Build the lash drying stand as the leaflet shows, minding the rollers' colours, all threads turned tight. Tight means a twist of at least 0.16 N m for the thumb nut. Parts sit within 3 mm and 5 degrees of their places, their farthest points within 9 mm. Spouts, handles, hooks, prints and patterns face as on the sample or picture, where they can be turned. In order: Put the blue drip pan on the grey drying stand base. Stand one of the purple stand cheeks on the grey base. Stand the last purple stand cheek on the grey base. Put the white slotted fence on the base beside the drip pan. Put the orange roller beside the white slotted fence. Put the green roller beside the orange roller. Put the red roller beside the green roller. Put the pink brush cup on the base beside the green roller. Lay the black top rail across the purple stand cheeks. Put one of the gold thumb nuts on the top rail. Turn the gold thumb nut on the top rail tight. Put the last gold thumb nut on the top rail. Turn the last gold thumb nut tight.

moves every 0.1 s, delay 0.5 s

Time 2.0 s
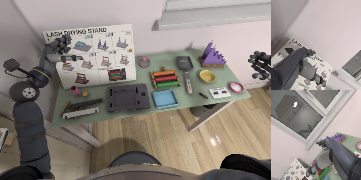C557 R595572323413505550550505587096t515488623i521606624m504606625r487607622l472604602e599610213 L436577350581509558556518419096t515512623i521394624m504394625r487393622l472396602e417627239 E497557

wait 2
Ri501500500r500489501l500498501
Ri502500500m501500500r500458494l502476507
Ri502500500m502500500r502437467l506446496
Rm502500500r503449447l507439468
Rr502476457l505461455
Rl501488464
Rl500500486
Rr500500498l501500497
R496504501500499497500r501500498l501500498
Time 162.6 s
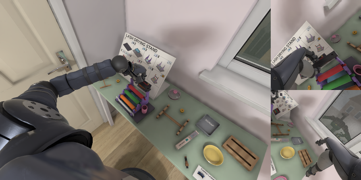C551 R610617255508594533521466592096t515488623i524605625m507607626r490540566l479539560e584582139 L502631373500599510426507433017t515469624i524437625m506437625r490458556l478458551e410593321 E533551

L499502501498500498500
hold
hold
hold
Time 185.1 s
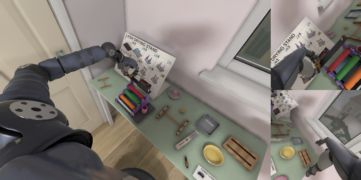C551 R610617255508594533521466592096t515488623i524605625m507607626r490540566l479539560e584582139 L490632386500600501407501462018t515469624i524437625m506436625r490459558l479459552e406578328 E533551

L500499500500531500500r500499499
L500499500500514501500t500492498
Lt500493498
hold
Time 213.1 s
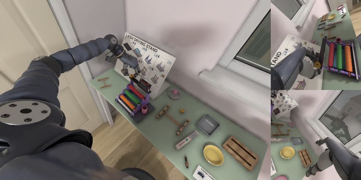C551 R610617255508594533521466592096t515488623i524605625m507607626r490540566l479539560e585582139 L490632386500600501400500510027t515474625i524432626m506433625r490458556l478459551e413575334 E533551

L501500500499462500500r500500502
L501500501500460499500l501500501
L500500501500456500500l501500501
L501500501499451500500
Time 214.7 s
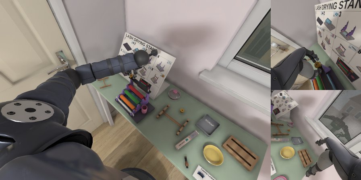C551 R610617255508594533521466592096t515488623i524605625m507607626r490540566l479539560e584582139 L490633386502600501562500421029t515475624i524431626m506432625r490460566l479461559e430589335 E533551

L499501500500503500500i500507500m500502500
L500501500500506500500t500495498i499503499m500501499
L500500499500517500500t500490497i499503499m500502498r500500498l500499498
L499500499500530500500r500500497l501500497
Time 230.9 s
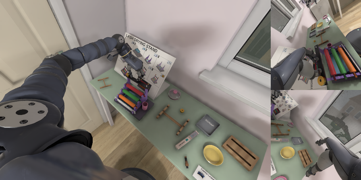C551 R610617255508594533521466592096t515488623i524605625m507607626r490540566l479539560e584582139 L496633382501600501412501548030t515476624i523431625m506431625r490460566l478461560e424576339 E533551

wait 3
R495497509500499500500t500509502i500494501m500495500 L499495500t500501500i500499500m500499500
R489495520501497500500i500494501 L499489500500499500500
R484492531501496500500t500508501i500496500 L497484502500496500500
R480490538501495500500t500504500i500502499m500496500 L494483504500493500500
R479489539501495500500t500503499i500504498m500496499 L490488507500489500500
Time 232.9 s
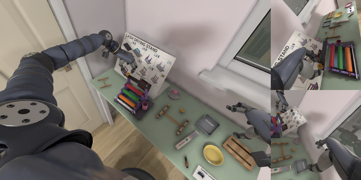C551 R586605300500592538502462592074t515507624i523602626m506590625r490540566l479539560e607602187 L485627389500600500400500506031t515476624i523430625m506430625r490460566l478461560e411571334 E533551

R479488540502495500500t500503500m500495500
R478489540502495500500t500503500m500495500
R478490540502495500500t500503500m500495500
R476492539502495500500m500495500
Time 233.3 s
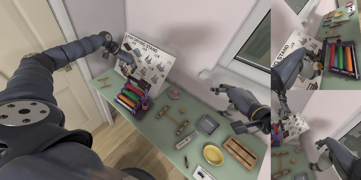C551 R575600318496592540495460592067t515511624i523602626m506583625r490540566l479539560e605607211 L485628389500600500400500506031t515476624i523430625m506430625r490460566l478461560e411571334 E533551

R473496537501494500500t500502500m500495500
R470503533501494501500t500502500m500495500
R467508530502495501500t500503500m500495500e487493523
R464515524502496500500m500495500e488495518
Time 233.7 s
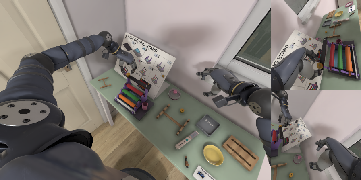C551 R566596336493591541487459590060t515514624i523602625m506577625r490540566l479539560e600606231 L485628389500600500400500506031t515476624i523430625m506430625r490460566l478461560e411571334 E533551

R464520519502496500500t500503500m500495500
R463524515502496500500t500503500m500495500
R463525514501496500500m500495500
R463526513501496500500t500503500m500495500
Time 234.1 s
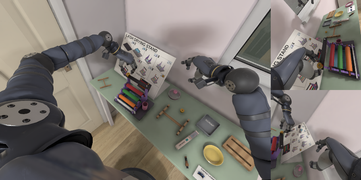C551 R553595352489590541480457588055t515517624i523602625m506571625r490540566l479539560e593603247 L485628389500600500400500506031t515476624i523430625m506430625r490460566l478461560e411571334 E533551

R463526513501496501500t500503500m500495500
R463525513501496501500t500503500m500495500e479502510
R463525513502496500500t500503500m500495500e488492514
R464525513502496500500t500503500m500495500e494485517
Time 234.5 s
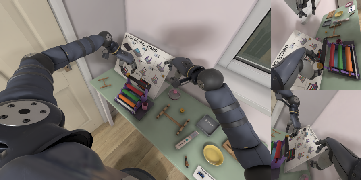C551 R537604361487590542474456586048t515520624i523602625m506565625r490540566l479539560e585603254 L485628389500600500400500506031t515476624i523430625m506430625r490460566l478461560e411571334 E533551

R467525512501496500500t500503500m500495500e493483518
R477525509501497500500t500503500m500495500e494488513
R488523505t500504500m500496500e496494507
R496518501e499497503
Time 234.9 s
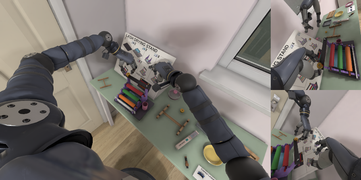C551 R520616367484589542469455583042t515523625i523602625m506558625r490540566l479539560e575605258 L485628389500600500400500506031t515476624i523430625m506430625r490460566l478461560e411571334 E533551

R499510499t500504500e501497502
R500505499t500504500e501498501
hold
R500500500t500504500
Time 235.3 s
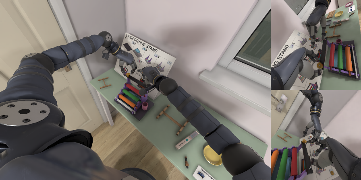C551 R508627371482588543464453581036t515527625i523602625m506552626r490540566l479539560e572599265 L485629389500600500400500506031t515476624i523430625m506430625r490460566l478461560e411571334 E533551

hold
Rt500504500
Rt500504500
hold
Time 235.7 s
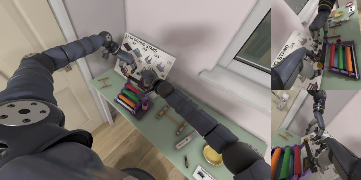C551 R507631372482588543465453581030t515532624i523602625m506551626r490540566l479539560e572598266 L485628389500600500400500506031t515476624i523430625m506430625r490460566l478461560e411571334 E533551

Rt500504500
Rt499504500
hold
Ri500501500m500499500
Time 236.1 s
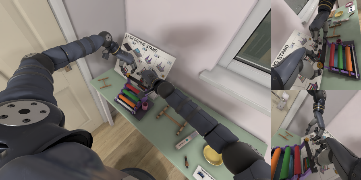C551 R507631372482588543465453581026t515536625i523602625m506551626r490540566l479539560e572598266 L485629389500600500400500506031t515476624i523430625m506430625r490460566l478461560e411571334 E533551

Rt500505498i500498501m500497499l500500499
Rt500503500i500498500m500499500l501500500
Rt500502500i500497500
hold
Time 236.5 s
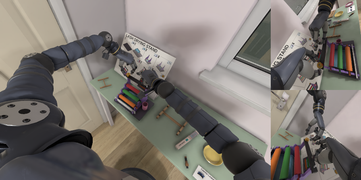C551 R507631372482588543465453581022t515540625i523602625m506551626r490540566l479539560e572598266 L485629389500600500400500506031t515476624i523430625m506430625r490460566l478461560e411571334 E533551

hold
hold
Ri501504498
Rt500503498i501507498m500498498
Rt500504498i500506498m500497498r500500498l500500498
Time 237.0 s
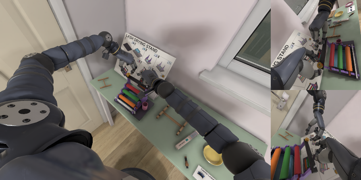C551 R507631372482588543465453581018t515542625i523597627m506551626r490540566l479539559e572598266 L485629389500600500400500506031t515476624i523430625m506430625r490460566l478461560e411571334 E533551

Rr500500497
Ri500504499l500500497
Rr500500498
Rr500501498l500501498
hold
Rl500501499
hold
Rr499500499
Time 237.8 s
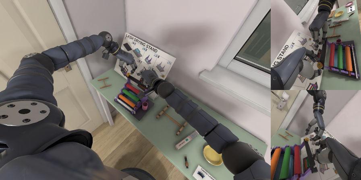C551 R507631372482588543465453581017t516543624i523599626m507551625r490540563l479539557e572598266 L485629389500600500400500506031t515476624i523430625m506430625r490460566l478461560e411571334 E533551

hold
hold
hold
hold
hold
hold
hold
hold
hold
hold
hold
hold
hold
hold
hold
hold
hold
hold
hold
hold
hold
hold
hold
hold
hold
hold
hold
hold
hold
hold
hold
hold
hold
hold
hold
hold
hold
hold
hold
hold
hold
hold
hold
hold
hold
hold
hold
hold
hold
hold
hold
hold
hold
hold
hold
hold
hold
hold
hold
hold
hold
hold
hold
hold
hold
hold
Rm499498499
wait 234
Rt499500501i500498500m500499500r500499506l500499504
R501502500
R502503501i500498499
R502503501i500497499m500499499
R501502501i500496499
Ri500495500
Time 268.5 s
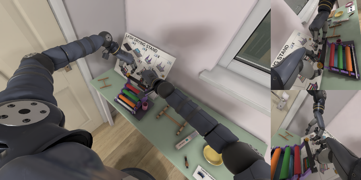C551 R507631372482588543465453581018t516543624i523602626m506551625r490541561l479540555e572598266 L485629389500600500400500506031t515476624i523430625m506430625r490460566l478461560e411571334 E533551

Rt500501499i500494500
Ri500493500
Ri501494500
Ri501494501
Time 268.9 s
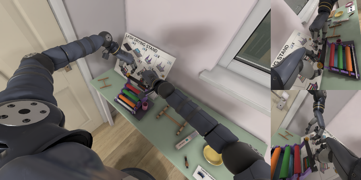C551 R507632372482588543465453581018t515542625i523598625m506551626r490540566l478539559e572598266 L485629389500600500400500506031t515476624i523430625m506430625r490460566l478461560e411571334 E533551

Ri500494501
Ri500495500
Ri500496500
R500501500i500496500
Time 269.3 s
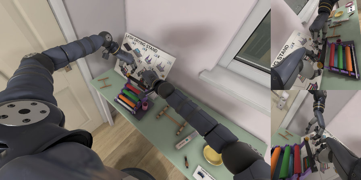C551 R508633372482588543465453581014t515542625i523590625m506551626r490540566l478539559e572598266 L485629389500600500400500506031t515476624i523430625m506430625r490460566l478461560e411571334 E533551

R500503500t500499500i500495500
R500504499i500495500
R501504499i500495500
R501505500i500494500
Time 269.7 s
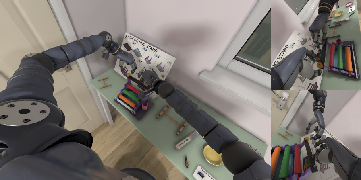C551 R508633372482588543465453581010t515542624i524582626m506551626r490540566l478539559e571598266 L485629389500600500400500506031t515476624i523430625m506430625r490460566l478461560e411571334 E533551

R500506500i500494500
R500506500499500500500i500494500
R500507500i500494500
Ri500494500
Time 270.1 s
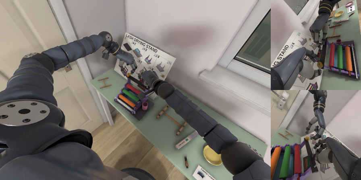C551 R507633372482588544465453581006t515543624i524577626m506551626r490540566l478539559e571598266 L485628389500600500400500506031t515476624i523430625m506430625r490460566l478461560e411571334 E533551

R500507500i500494499
R500508500i500494499
Ri500494500
R500508501
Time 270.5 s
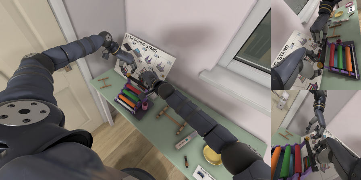C551 R508634372481588543465453581001t515544623i524569626m506552626r490540566l478539559e571598267 L485628390500600500400500506031t515476624i523430625m506430625r490460566l478461560e411571334 E533551

Ri500496500
R500509501i500495500
Ri500495500
Ri500495500
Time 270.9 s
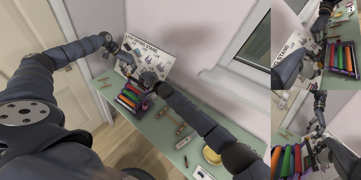C551 R508634372481588544465453581000t516546623i524562625m506553626r490540566l478539559e571599267 L485628390500600500400500506031t515476624i523430625m506430625r490460566l478461560e411571335 E533551

Rm500498499
Rt499499500i499496498m500496498r500501499
Rt500502500i498496498m500495498r500500497l501500497
hold
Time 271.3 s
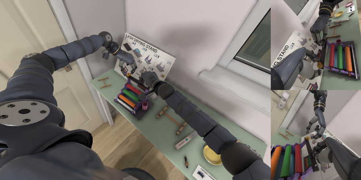C551 R507634372481588544465452581000t516547622i524557626m506553626r490540566l478539559e571599267 L485628390500600500400500506031t515476624i523430625m506430625r490460566l478461560e411571335 E533551

R501508501r500500497
R501509501r500500497l501500498 L500501501500498500500
Rr500500497l500500498 L500501500500495500500
Rr500500497l500500498 L501501499500491500500
Rr500501497l500501498 L501502500499487500500
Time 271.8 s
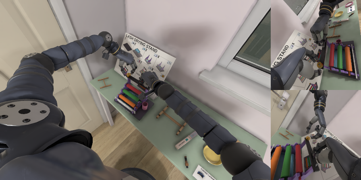C551 R507635372481588544465452581000t516548622i524555626m506553626r490540565l478539559e571599267 L485628390500600500400500506031t515476624i523430625m506430625r490460566l478461560e411571335 E533551

R501510500 L501503501499485500500
Rl500501498 L501504500500485500500
R501510501r500501499l500501499 L501506500500488500500
L500508501500494500500
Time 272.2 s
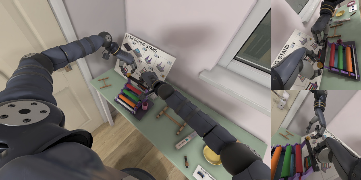C551 R507635373481588544465452580000t516549622i524556626m507553626r490540562l479539555e571599267 L485628390500600500400500502031t515476624i523430625m506430625r490460566l478461560e410571334 E533551

Rr500501499 L500509502
Rr500501499 L500508502e501499501
L500506501
hold
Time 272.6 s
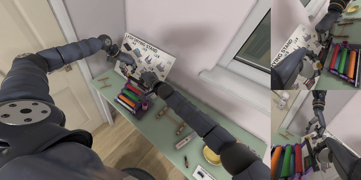C551 R507635372481588544465452580000t516549622i524556626m507553626r490541559l478541553e571599266 L485629389500600500402500481031t515476624i523430625m506430625r490460566l478461560e406570332 E533551

hold
L500501502
hold
hold
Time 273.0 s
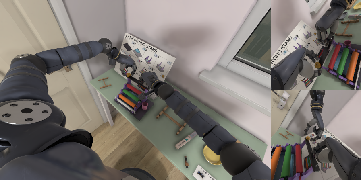C551 R507635373481588544465452580000t516549622i524556626m507553626r490542558l478541552e571599267 L485632389500600500403500476031t515476624i523430625m506430625r490460566l478461560e406570332 E533551

hold
hold
L500502502
L500502503
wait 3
Lt500492500i500507500m500508500
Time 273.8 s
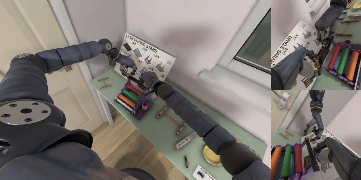C551 R507635373481588544465452580000t516549622i524556626m507553626r490542558l478541552e571599267 L485633389500600500403500476031t515476624i523430625m506430625r490460566l478461560e406570332 E533551

Lt500488500i500511500m500512500
Li500511500m500508500
Lt501495498i500500499m500502498r500500499l501500499
Lt502485494i499503498m500506496r500500497l501500497
Lt503475489i498508496m499511494
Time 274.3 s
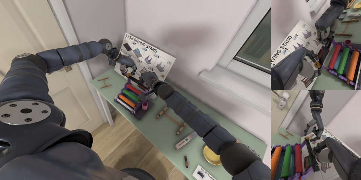C551 R507635373481588544465452580000t516549622i524556626m507553626r490542558l478541552e571599267 L485633389500600500403500476031t515476624i523430625m506430625r490460566l478461560e406570332 E533551

Lt503477491r500500497l501500497
Lt502476491i498513496m499515494r500500497l501500497
Lt502479493i498512497m500513495
Lt502480493i499511497m500512495r500500497l500500498
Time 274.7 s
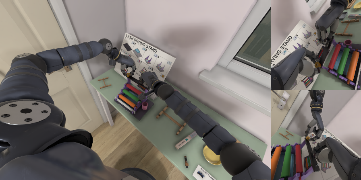C551 R507635373481588544465452580000t516549622i524556626m507553626r490542558l478541552e570599267 L485633389500600500403500476019t515470625i524436625m506435626r490460565l479461559e406570332 E533551

Li499510497r500500497l500500498
Ll500500498
hold
Lr500499498l500499499
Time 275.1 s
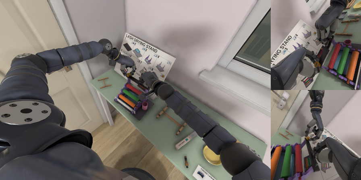C551 R507635373481588544465452580000t516549622i524556626m507553626r490542558l478541552e571599267 L485633389500600500403500476016t515467624i523437625m505436625r490460561l480461555e406570332 E533551

hold
hold
Lr499499499l500499499
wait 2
Lr500498499l500499499
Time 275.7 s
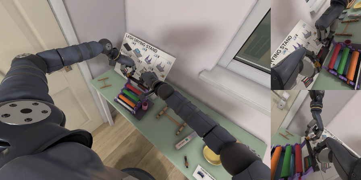C551 R507635373481588544465452580000t516549622i524556626m507553626r490542558l478541552e571599267 L485633389500600500403500476016t515468624i524437625m506436625r491459557l479460552e406570332 E533551

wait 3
L500501502500504500500
L500501502500508500500
L500501501500513500500
L500501501500516500500
L501501501499514500500t500476490i498512495m500512495
L500501501499510500500t500473489i498514495m500513495
L500501501500506500500t499470486i497515494m500514494
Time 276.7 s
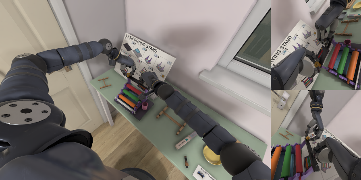C551 R507635373481588544465452580000t516549622i524556626m507553626r490542558l478541552e571599267 L485633389500600500402500478016t515468624i524437625m506436625r490457556l478458551e407570332 E533551

hold
Lt498471487
hold
hold
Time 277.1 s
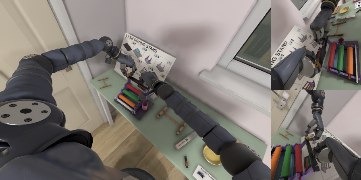C551 R507635372481588544465452580000t516549622i524556626m506553626r490542558l478541552e571599266 L485633389500600500400500498016t518468624i524437625m505437625r490457556l478458551e410572334 E533551

L500501501500503500500
L500501501500506500500t497471487
L500501501499507500500
L500501501499507500500
L500501502500504500500t496471487i499514495m501515493
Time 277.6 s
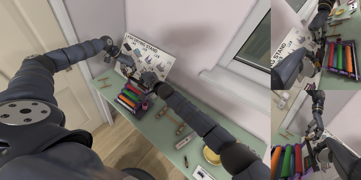C551 R507635373481588544465452580000t516549622i524556626m506553626r490542558l478541552e571599267 L485633389500600500400500503015t518467624i523437625m505437625r490457556l478458551e412573334 E533551

hold
hold
Lt496478491i498509497m499512495
L500501502t498492498i499503499m499504499
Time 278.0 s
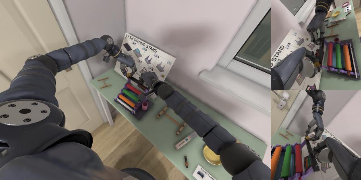C551 R507635373481588544465452580000t516549622i524556626m506553626r490542558l478541552e571599267 L485633389500600500401500511015t518467624i523438624m505437625r490457556l478458551e413573335 E533551

Lt500501500i500499500m499500500
Lt500502500i500498500m500498500
Lt500503500i500497500m501497500
Lt499504500i500496500m501496500
Lt498506500i500494500r500502504l500501504
Li500496501l500501503
Lt498503501i500499501r500502507l501502506
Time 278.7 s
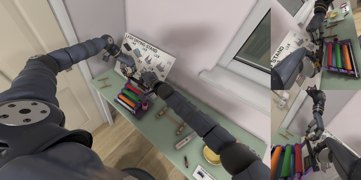C551 R507635373481588544465452580000t516549622i524556626m506553626r490542558l478541552e571599267 L485633389500600500401500513017t518468624i524437624m506435626r490457556l478458551e414574335 E533551

Li500500501r500500504l500500503
Lt499500500r500500502l500500503
Lr500500502l500500502
hold
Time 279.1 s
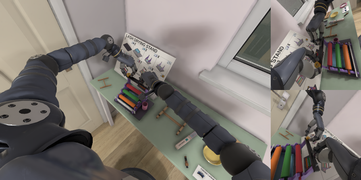C551 R507635373481588544465452580000t516549622i524556626m506553626r490542558l478541552e571599267 L485633389500600500401500514026t517473624i524433624m506431626r490457556l478459551e414574335 E533551

R501508501 L500500501t499502500i500498500m500498500r500500502
R500497501e505492505 L500497501r500500502l501500501
R500484500e513482508 L500493502
R504472497i499495498m499495497e518482506 L500488501t500501500r500501501
